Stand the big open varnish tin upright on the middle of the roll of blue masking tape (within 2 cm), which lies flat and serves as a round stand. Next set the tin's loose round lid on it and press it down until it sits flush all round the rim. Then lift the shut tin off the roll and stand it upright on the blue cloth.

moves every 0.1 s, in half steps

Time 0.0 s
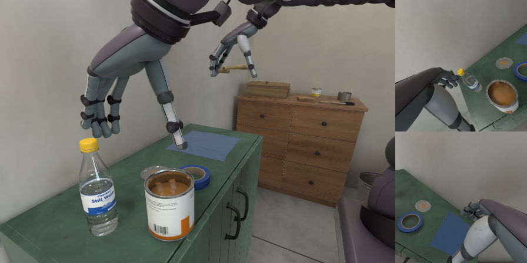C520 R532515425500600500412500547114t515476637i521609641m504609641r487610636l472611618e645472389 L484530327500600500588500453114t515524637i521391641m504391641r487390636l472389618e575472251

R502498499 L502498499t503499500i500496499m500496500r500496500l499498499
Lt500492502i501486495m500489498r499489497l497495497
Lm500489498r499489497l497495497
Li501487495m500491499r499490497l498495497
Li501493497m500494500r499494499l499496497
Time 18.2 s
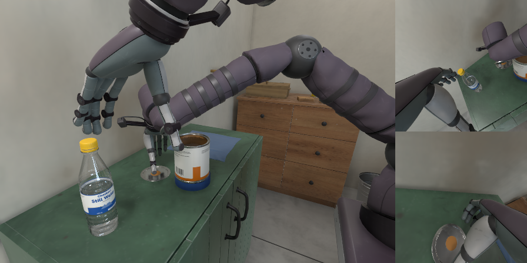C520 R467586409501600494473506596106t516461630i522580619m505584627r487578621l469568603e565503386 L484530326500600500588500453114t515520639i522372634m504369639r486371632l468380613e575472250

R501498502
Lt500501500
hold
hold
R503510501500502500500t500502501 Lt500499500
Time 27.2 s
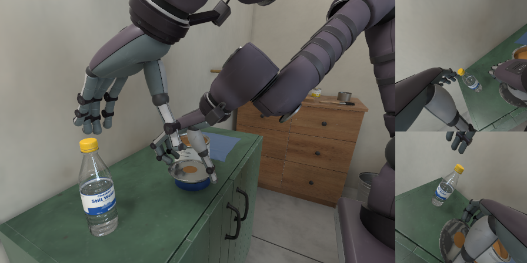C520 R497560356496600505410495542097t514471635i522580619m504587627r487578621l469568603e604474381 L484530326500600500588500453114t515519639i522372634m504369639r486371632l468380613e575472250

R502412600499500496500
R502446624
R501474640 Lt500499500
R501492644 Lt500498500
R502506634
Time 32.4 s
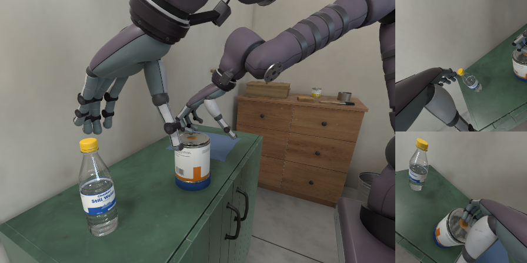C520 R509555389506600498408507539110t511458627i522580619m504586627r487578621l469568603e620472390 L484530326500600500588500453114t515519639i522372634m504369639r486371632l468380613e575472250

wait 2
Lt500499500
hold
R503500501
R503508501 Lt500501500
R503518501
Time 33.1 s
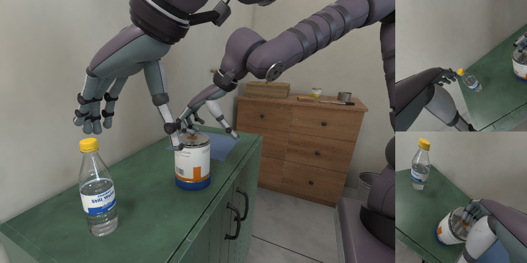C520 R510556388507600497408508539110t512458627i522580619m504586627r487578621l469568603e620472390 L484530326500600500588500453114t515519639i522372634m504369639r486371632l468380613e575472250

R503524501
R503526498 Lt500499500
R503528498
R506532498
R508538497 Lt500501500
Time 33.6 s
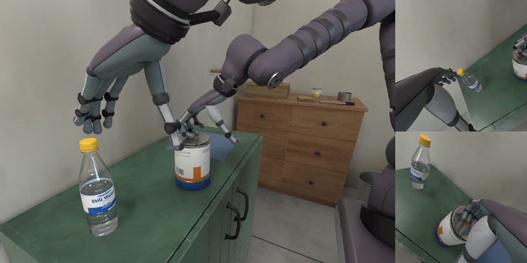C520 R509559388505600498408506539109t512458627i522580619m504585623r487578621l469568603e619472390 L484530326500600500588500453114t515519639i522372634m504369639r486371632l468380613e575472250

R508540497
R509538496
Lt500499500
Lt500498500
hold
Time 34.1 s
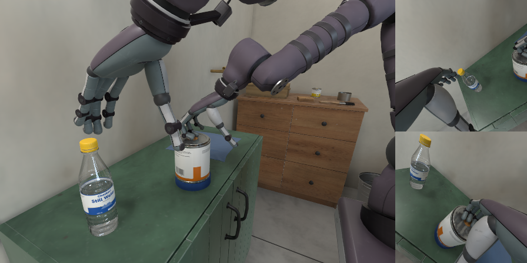C520 R509560388503600499408503539109t512458627i522580619m504585620r487578621l469568603e620472390 L484530326500600500588500453114t515519639i522372634m504369639r486371632l468380613e575472250

Lt500501500
hold
R509530499
R507516500 Lt500499500
R503498501
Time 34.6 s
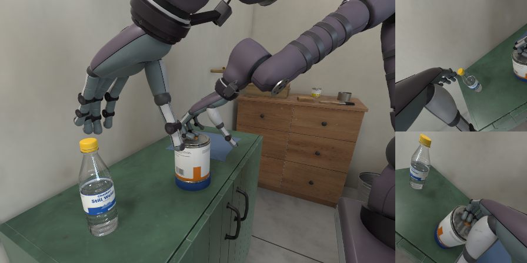C520 R509560388503600500408503539109t512458627i522580619m504585621r487578621l469568603e620472390 L484530326500600500588500453114t515520639i522372634m504369639r486371632l468380613e575472250

R490476507
R477456513 Lt500501500
R471448517m500503503
R472450516
R482466510 Lt500499500
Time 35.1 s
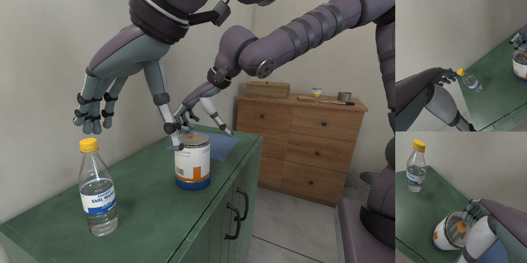C520 R506554390507600497408507539110t512458627i522580619m504587627r487578621l469568603e617473390 L484530326500600500588500453114t515520639i522372634m504369639r486371632l468380613e575472250

hold
hold
Lt500501500
hold
hold
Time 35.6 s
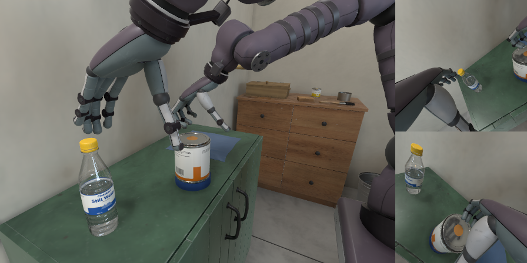C520 R504551391507600497408508539110t512458627i522580619m504587627r487578621l469568603e616473390 L484530326500600500588500453114t515520639i522372634m504369639r486371632l468380613e575472250

Rt504506505i499495503m500499503r501495503l503496502 Lt500499500
Rt503514509m500507502r501504503 Lt500498500
Rt503514508i499501503m500510502r500511502l503496502
Rt501509504i500507503m500511501r500511502l501502503 Lt500501500
Rm500507502r500511502 Lt500502500
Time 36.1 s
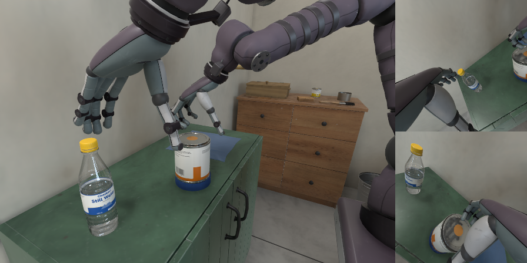C520 R504551391507600497408508539100t515475637i521581624m504598630r488587625l472566607e616473390 L484530326500600500588500453114t515519639i522372634m504369639r486371632l468380613e575472250

Rt500502501i500505503m500505502r500507502l500504503
Ri500504503m500504502r500507502l500504502 Lt500499500
Ri500504502m500504502r500505502l500503502 Lt500497500
Ri500504502m500504502r500504502l500503502
Ri500504502m500504502r500504502l500503502 Lt500501500
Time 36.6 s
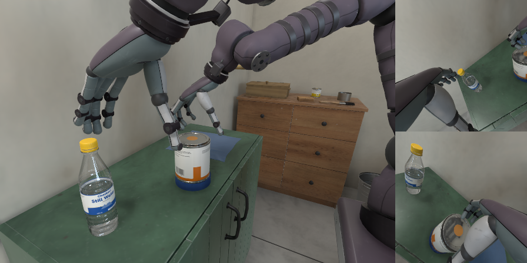C520 R504551391507600497408508539105t515476637i521588627m504604634r488597628l472571610e616473390 L484530326500600500588500453114t515517639i522372634m504369639r486371632l468380613e575472250

Ri500503502m500504502r500504502l500503502 Lt500503499
Ri500503502m500504502r500504502l500503502 Lt500503499
Ri500503502m500504502r499504501l500503502 Lt500501500
Ri500503502m500504502r499505501l500503502 Lt500501500
R503498501498500501500i500503502m500504501r500505501l500503502
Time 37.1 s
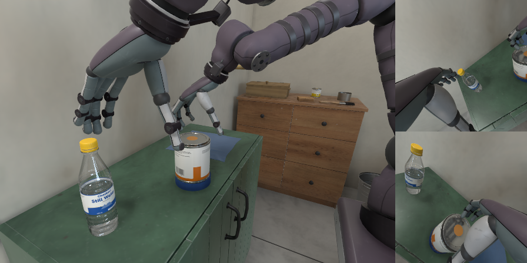C520 R504551391507600497408508539111t515476637i521593630m504611637r487603630l472576613e616473390 L484530326500600500588500453114t515520639i522372634m504369639r486371632l468380613e575472250

R502498503494500502500i500504502m500505501r500504501l500503502 Lt500498500
R503498508486498505500i500504502m500505501r500504501l500503502
R503496512477496509500i500504502m500504501r500504501l500503502 Lt500499500
R504494517467496512500i500504501m500504501r500504501l500503501 Lt500502500
R505494518461496517500i500504501m500504501r500504501l499504501
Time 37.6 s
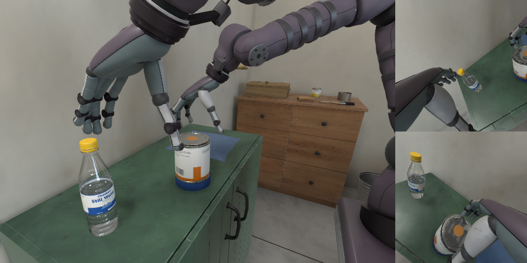C520 R504551392503599484407509536114t515476637i521600634m504619639r487611632l472581617e618473392 L484530326500600500588500453114t515520639i522372634m504369639r486371632l468380613e575472250

R505494521457496519500i500504501m500505501r500504501l499504501 Lt500501500
R506494523455496519500i500504501m500505500r500504501 Lt500498500
R506494523453496520500i500504501m500505500r500504500l500503501 Lt500497501
R506494523453494520500i500504501m500505500r499505500l500503501 Lt500499500
R503494522453494520500i500504501m500505500r499505500l500503501 Lt500501500
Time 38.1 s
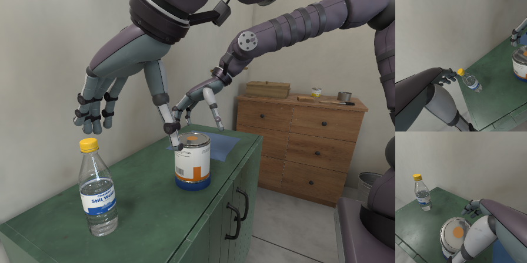C520 R504550395493590457405507531114t515475637i521606635m504626639r487617633l471587618e621475397 L484530326500600500588500453114t515519639i522372634m504369639r486371632l468380613e575472250

R503494522453494520500i501504501m500505500r500504500l500503501 Lt500501500
R505496521453496520500i501504500r500504500l500504501
R505496521453496520500i500505500r500504500l500504501 Lt500499500
R503496519453494520500i500505500r500504500l500504500 Lt500498500
R502496518453494520500i500504500r500504499l500504500e493540565
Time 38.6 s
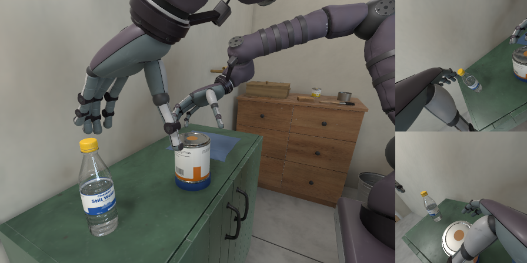C520 R504549398485570431403504525114t515475637i522613636m504631639r486624633l471593620e620480406 L484530326500600500588500453114t515519639i522372634m504369639r486371632l468380613e575472250

R502498518456496518500i500504500r500504499l500504500 Lt500501500
R503498515464496515500i500504500l499504500
R502496511473498511500i500504500l499504500
Ri500504500l499504500 Lt500499500
Ri500504499l500504500
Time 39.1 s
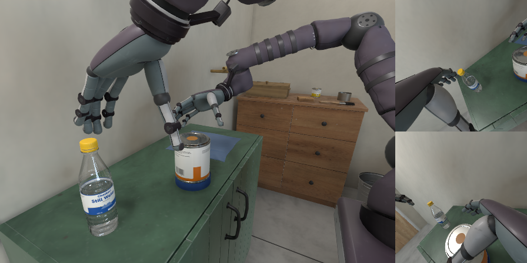C520 R504548400481551416403500523114t515475637i522621636m504631639r486628632l470600619e620486416 L484530327500600500588500453114t515519639i522372634m504369639r486371632l468380613e575472250

Ri500505499l500504500
Ri501505499l500504499 Lt500501500
Rl500505499
Ri500503499l499505499
R502502499 Lt500499500
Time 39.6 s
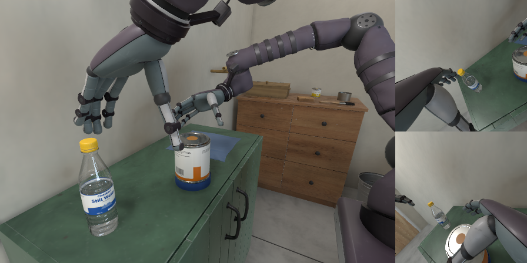C520 R504547400481550416403500523114t515475637i523627634m504631639r486628632l470607618e620486416 L484530327500600500588500453114t515519639i522372634m504369639r486371632l468380613e575472250

R502514499l499504498
R503534498l500505498
R503562498 Lt500501500
R504584495l500503499
R501598487l499504498
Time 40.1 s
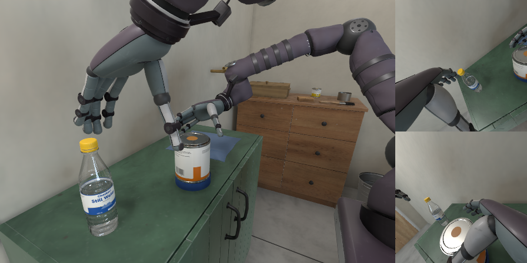C520 R505558400481550416403500522114t515475637i522628634m504631639r486628632l469614616e618489419 L484530327500600500588500453114t515519639i522372634m504369639r486371632l468380613e575472250

R499596477l499504498 Lt500499500
R496576469l499504498 Lt500498500
R496552466l500504498
R498526475 Lt500501500
hold
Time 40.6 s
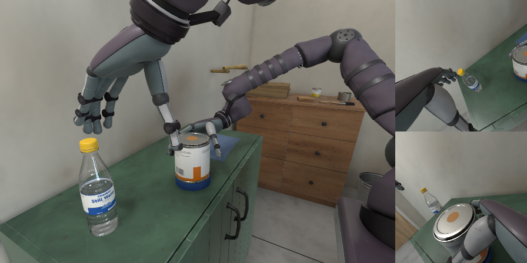C520 R504570394481550416403500522114t515475637i522628634m504631639r486628632l468619613e614495424 L484530327500600500588500453114t515518639i522372634m504369639r486371632l468380613e575472250

hold
Lt500499500
hold
hold
Rt498509502i499487505m500488504r501487505l504491506 Lt500501500
Rt496514503m500486504r500486505l503495503
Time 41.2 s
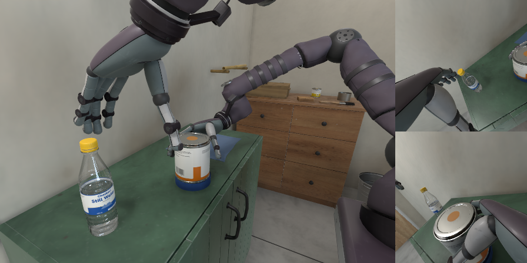C520 R504571394481550416403500523114t514480639i522621637m504625641r487621635l471613617e614495424 L484530327500600500588500453114t515519639i522372634m504369639r486371632l468380613e575472250

Rt496530506i499486505m500486504r500486504
Rt497526505i500486504m500489502r500488503l500503498 Lt500499500
Rt499519503i500486503m500491501r501489502l500504498 Lt500498500
Rt500517502i500486503m500493500r501486502
Rt500526502i500486503m499491500r501486502 Lt500501500
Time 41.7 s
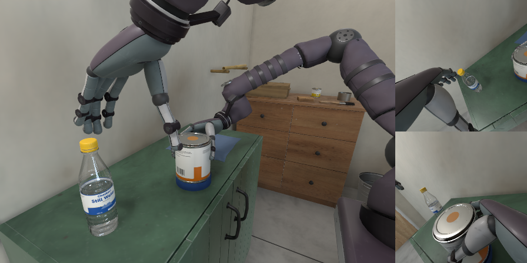C520 R504571394480550416403500523101t510496643i522612639m504613644r487611637l472614616e614495424 L484530327500600500588500453114t515517639i522372634m504369639r486371632l468380613e575472250

Rt499530501i500486503m499489501r501486502l500499501 Lt500503499
Rt496531501m499487501l500497501 Lt500502499
Rt494531500m500486501l500498501 Lt500499500
Rr501486502l500503498 Lt500501500
hold
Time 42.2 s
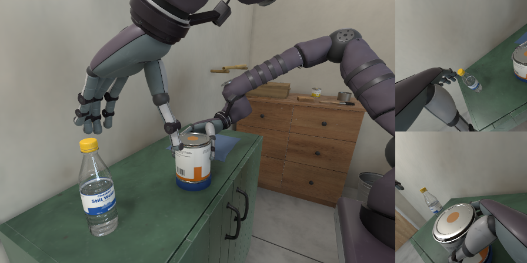C520 R504570394481550416403500523101t508496642i522612639m503612643r487611637l472611618e614495424 L484530327500600500588500453114t515520639i522372634m504369639r486371632l468380613e575472250

Lt500501500
Lt500499500
R502498499
R502488499
R502472503 Lt500501500
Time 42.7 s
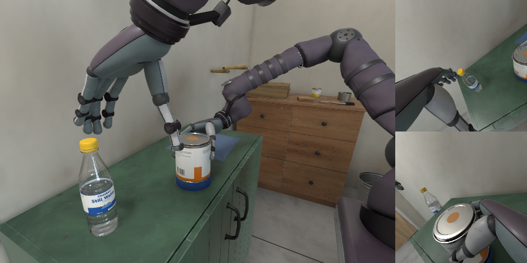C520 R504570394481550416403501523101t507496642i521612639m503612643r486611637l472612617e614494424 L484530327500600500588500453114t515519639i522372634m504369639r486371632l468380613e575472250

R505454518499502503500
R508440540499506503500
R513448573499512503500 Lt500499500
R521462602498518501500 Lt500498500
R524478624498522501500
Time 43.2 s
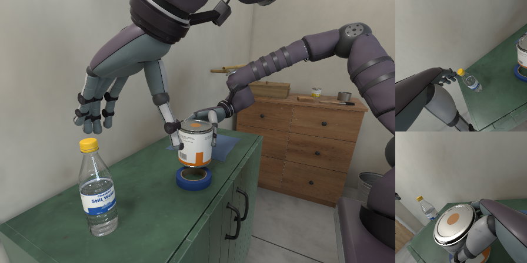C520 R505562406475549417404500529100t501496641i521611640m503612643r486611637l472612617e618491422 L484530327500600500588500453114t515519639i522372634m504369639r486371632l468380613e575472250

R528488633497522499500 Lt500501500
R527494636500522500500
R528498633500524500500
R528498633500524500500 Lt500499500
R528498633498524501500
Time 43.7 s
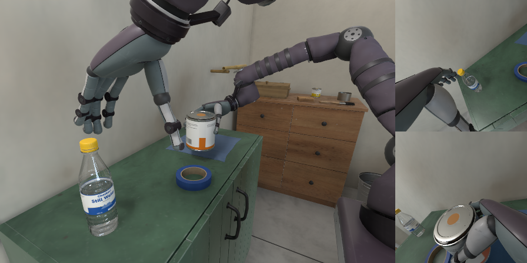C520 R510562434462549421410501544100t501496641i521611640m503612643r486611637l472612617e622493425 L484530327500600500588500453114t515519639i522372634m504369639r486371632l468380613e575472250

R527500636497524499500
R526502635499524498500 Lt500501500
R525510630500524500500
R525522619500522500500
R521538595500518500500 Lt500499500
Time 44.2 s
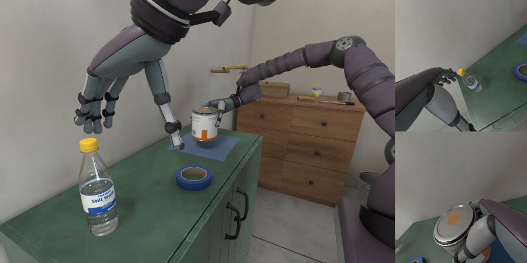C520 R514565460450548428419503558100t501496641i521611640m503612643r486611637l472612617e623499430 L484530327500600500588500453114t515520639i522372634m504369639r486371632l468380613e575472250

R514552568500512500500
R507550536
R504540517 Lt500501500
R503524505
hold
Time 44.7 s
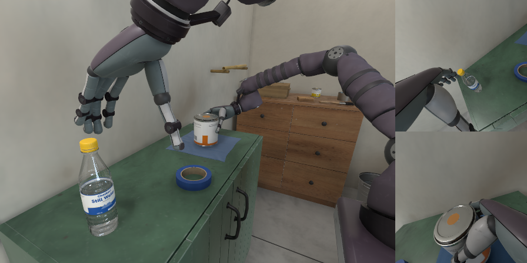C520 R515574467447548429421503561100t501496641i521611640m503612643r486612637l472613617e622506435 L484530327500600500588500453114t515520639i522372634m504369639r486371632l468380613e575472250

Lt500499500
Lt500498500
hold
Lt500501500
Lt500502500
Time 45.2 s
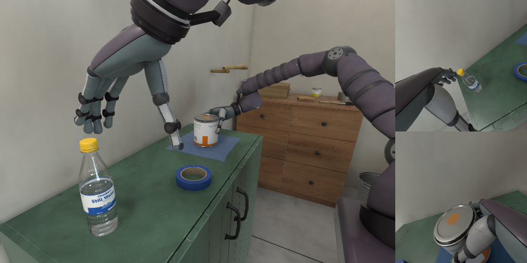C520 R515575467447548430421503561100t501496641i521611640m503612643r486612637l472613617e622506435 L484530327500600500588500453114t515518639i522372634m504369639r486371632l468380613e575472250

hold
R501492497 Lt500499500
R499492496 Lt500497500
hold
Lt500501500
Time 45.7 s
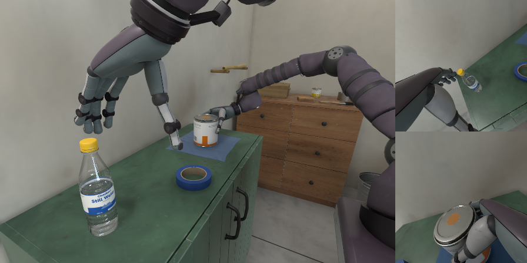C520 R515574467447548430421503561100t501496641i521611640m503612643r486612637l472613617e622506435 L484530327500600500588500453114t515517639i522372634m504369639r486371632l468380613e575472250

Lt500503499
Lt500503499
Lt500501500
Lt500501500
R502496499
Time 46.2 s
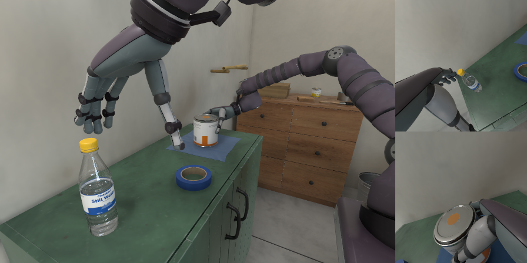C520 R515574467447548430421503561100t501496641i521611640m503612643r486612637l472613617e621506435 L484530327500600500588500453114t515520638i522372634m504369639r486371632l468380613e575472250

R502502499 Lt500498500
R502506499
Lt500499500
Lt500502500
hold
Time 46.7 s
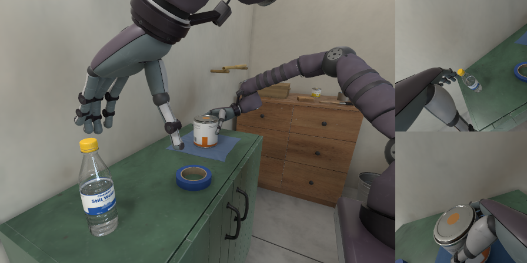C520 R515576467447548430421503561100t502496641i521611640m503612643r486611637l472613617e621507436 L484530327500600500588500453114t515519638i522372634m504369639r486371632l468380613e575472250

Lt500501500
Lt500498500
Lt500497501
Rt512489499i502513496m500512498r498512496l497504498 Lt500499500
Rt511484497m500514497r498514496 Lt500501500
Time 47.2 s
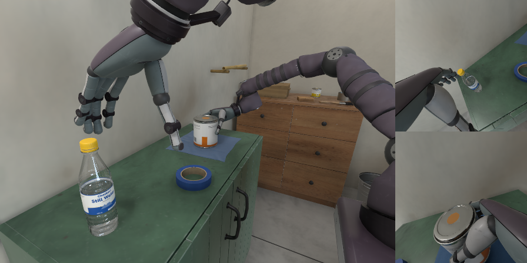C520 R515576467448548429421503561108t507493642i522616639m503617643r485616636l470615616e621507436 L484530327500600500588500453114t515519639i522372634m504369639r486371632l468380613e575472250

Rt510480495i502513495m500514496r498514496l497505497 Lt500501500
R501502497t508488497i501512494m500510497r499509497l498505497
Rt503496499i500506497m500507499r501506498 Lt500499500
Rt501500500i499502499m501504500r501503499 Lt500498500
Rt498500500i499498501m501501500r501500500
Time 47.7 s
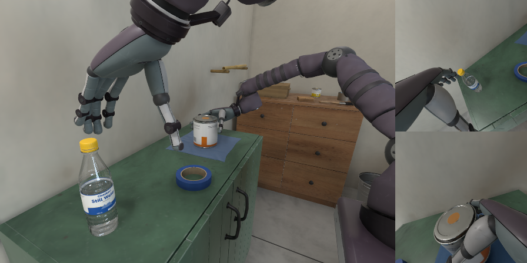C520 R514576467447548430421503561114t516477638i523629633m503632640r485630632l468619613e621507436 L484530327500600500588500453114t515518639i522372634m504369639r486371632l468380613e575472250

Rt499499500r501499500 Lt500501500
hold
Rt500499499
Lt500499500
Rt500499500
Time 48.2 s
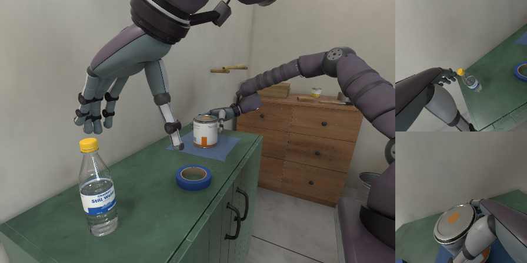C520 R515576467447548430421503561114t515476637i523628633m504631640r486629632l468619613e621507436 L484530327500600500588500453114t515519639i522372634m504369639r486371632l468380613e575472250

hold
Lt500501500
hold
R507492503
R513482513 Lt500499500
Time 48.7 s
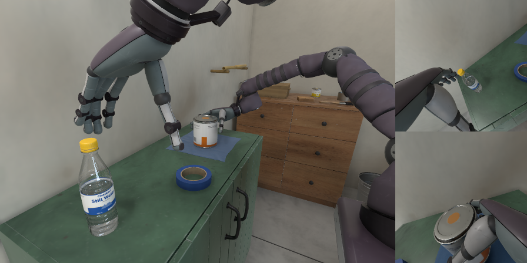C520 R515576467447548430421503561114t515475637i523628633m504631640r486629632l468619613e621507436 L484530327500600500588500453114t515519639i522372634m504369639r486371632l468380613e575472250

R526462524
R539436532
R549412530 Lt500501500
R556392522
R561380515
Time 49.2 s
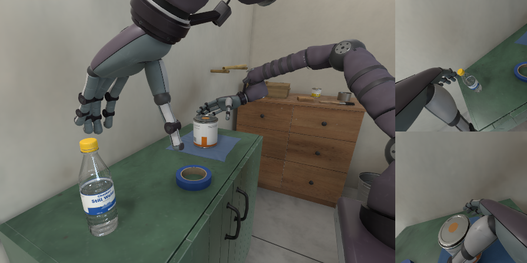C520 R522563472447548430421503561114t515475637i523628633m504631640r486629632l468619613e625502433 L484530327500600500588500453114t515519639i522372634m504369639r486371632l468380613e575472250

R562376509 Lt500499500
R561378507 Lt500498500
R558384507
R549400505 Lt500501500
R538422503
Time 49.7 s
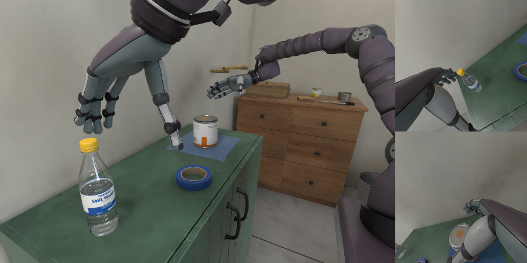C520 R534539475447548430421503561114t515475637i523628633m504631640r486629632l468619613e631492425 L484530327500600500588500453114t515518639i522372634m504369639r486371632l468380613e575472250

R524448500
Lt500499500
R506486498
hold
Lt500501500
hold
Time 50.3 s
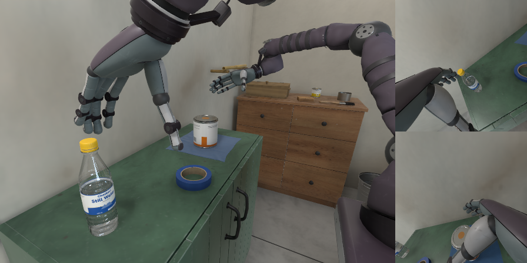C520 R536534475447548430421503561114t515475637i523628633m504631640r486629632l468619613e632490423 L484530327500600500588500453114t515518639i522372634m504369639r486371632l468380613e575472250

hold
Lt500499500
Lt500498500
hold
Lt500501500
Lt500503499
Lt500502499
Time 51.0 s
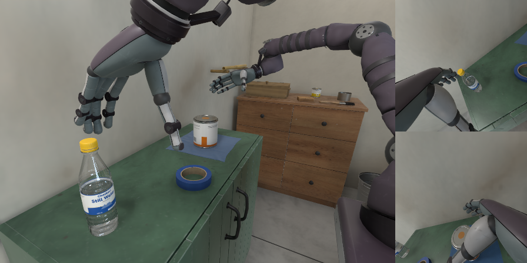C520 R536534475447548430421503561114t515475637i523628633m504631640r486629632l468619613e632490423 L484530327500600500588500453114t515519639i522372634m504369639r486371632l468380613e575472250

Lt500499500
Lt500501500
hold
Lt500501500
Lt500499500
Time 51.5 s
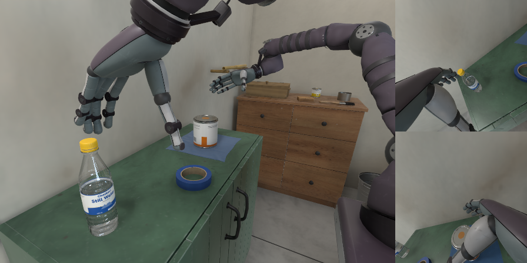C520 R536534475447548430421503561114t515475637i523628633m504631640r486629632l468619613e632490423 L484530327500600500588500453114t515520639i522372634m504369639r486371632l468380613e575472250

hold
hold
Lt500501500
hold
hold
Lt500499500
Lt500498500
hold
Lt500501500
hold
hold
Lt500499500
hold
hold
Lt500501500
hold
hold
Lt500499500
hold
hold
Lt500501500
hold
hold
Lt500499500
Lt500498500
hold
Lt500501500
Lt500502500
hold
Lt500499500
Lt500497500
hold
Lt500501500
Lt500503499
Lt500503499
Lt500501500
Lt500501500
hold
Lt500499500
hold
hold
Lt500501500
Lt500501500
hold
Lt500499500
hold
hold
Lt500501500
hold
hold
Lt500499500
Lt500498500
hold
Lt500501500
hold
hold
Lt500499500
hold
hold
Lt500501500
hold
hold
Lt500499500
hold
hold
Lt500501500
hold
hold
Lt500499500
Lt500498500
hold
Lt500501500
hold
hold
Lt500499500
hold
hold
Lt500501500
hold
hold
Lt500499500
hold
hold
Lt500501500
hold
hold
Lt500499500
Lt500498500
hold
Lt500501500
Lt500502500
hold
Lt500499500
Lt500497500
hold
Lt500501500
Lt500503499
Lt500503499
Lt500501500
Lt500501500
hold
Lt500499500
hold
hold
Lt500501500
Lt500501500
hold
Lt500499500
hold
hold
Lt500501500
hold
hold
Lt500499500
Lt500498500
hold
Lt500501500
hold
hold
Lt500499500
hold
hold
Lt500501500
hold
hold
Lt500499500
hold
hold
Lt500501500
hold
hold
Lt500499500
hold
hold
Lt500501500
hold
hold
Lt500498500
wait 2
Lt500502500
hold
Lt500501500
Lt500498500
Lt500497501
Lt500499500
Lt500501500
Lt500501500
done
